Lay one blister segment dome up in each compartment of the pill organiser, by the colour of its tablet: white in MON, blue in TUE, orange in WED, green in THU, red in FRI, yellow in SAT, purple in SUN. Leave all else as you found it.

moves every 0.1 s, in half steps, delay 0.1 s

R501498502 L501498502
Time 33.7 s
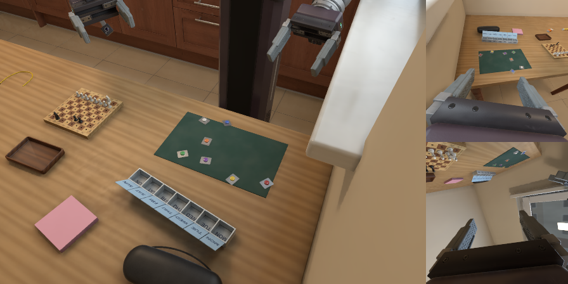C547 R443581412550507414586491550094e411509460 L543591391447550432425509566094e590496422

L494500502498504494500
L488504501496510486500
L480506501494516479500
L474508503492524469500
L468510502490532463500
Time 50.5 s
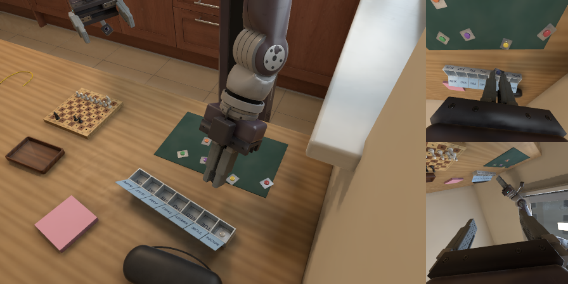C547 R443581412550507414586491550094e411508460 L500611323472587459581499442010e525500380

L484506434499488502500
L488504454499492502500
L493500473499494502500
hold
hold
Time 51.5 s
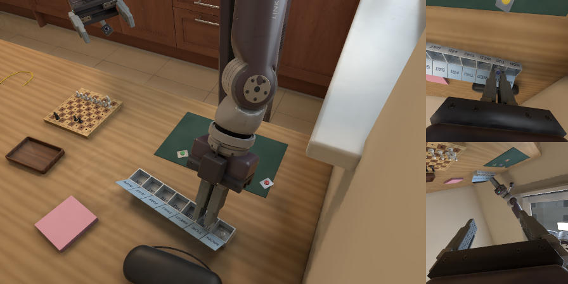C547 R443581412550507414586491550094e411508460 L497615314473586457585500447010e523506375

L498508501500500500507
hold
L501498502
hold
hold
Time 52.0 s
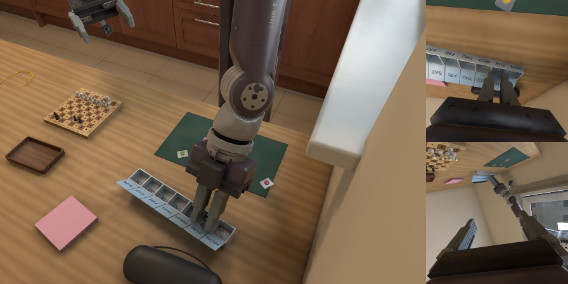C547 R443581412550507414586491550094e411508460 L497616313473586457585500447017e522508374

hold
L501488518499500498500
L500480539501500498515
L501478564503500497500
L500482585503500497500
L500486601505500497500
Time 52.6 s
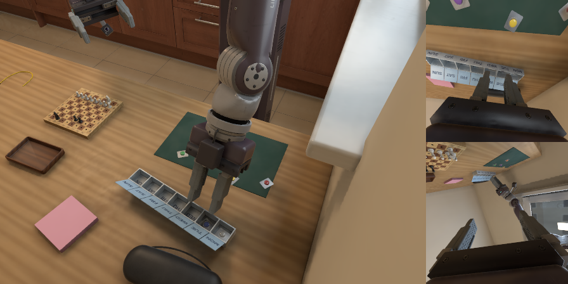C547 R443581412550507414586491550094e411509460 L497612325474587458585499447032e522501382

L500492610508500498500
L501500612508500498500
L500506610505500497500
L502508601505500497500
L502512591505500497500
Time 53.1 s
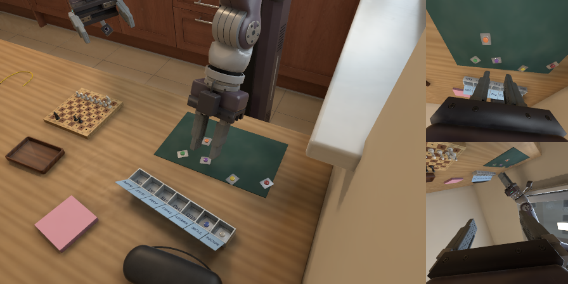C547 R443581412550507414586491550094e411509460 L497612356477590463585500447032e521496399

L502514570505500497500
L502512545
L500508523
L500502508
hold
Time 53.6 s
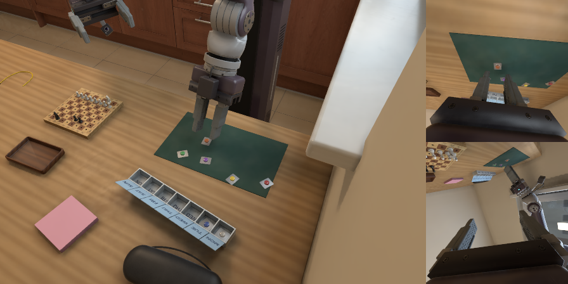C547 R443581412550507414586491550094e411509460 L497615364478591464585499447032e519496404

hold
L498510499
L495522497
L495524497
L497516497
L500508500
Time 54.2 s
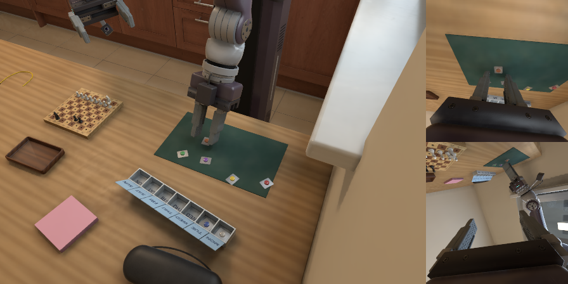C547 R443581412550507414586491550094e411508460 L495620363478591464585500447032e518501402

L501504502
hold
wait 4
L502498499
hold
hold
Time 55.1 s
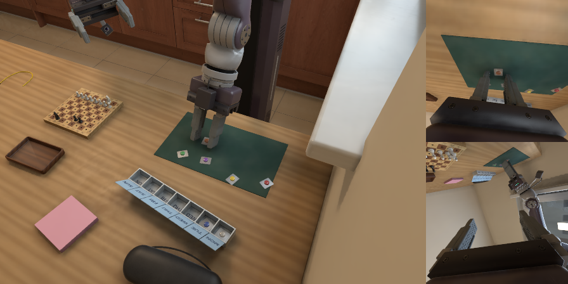C547 R443581412550507414586491550094e411509460 L495620363478591464585500447032e517501401

hold
L502498501500500500477
hold
hold
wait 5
L499490498
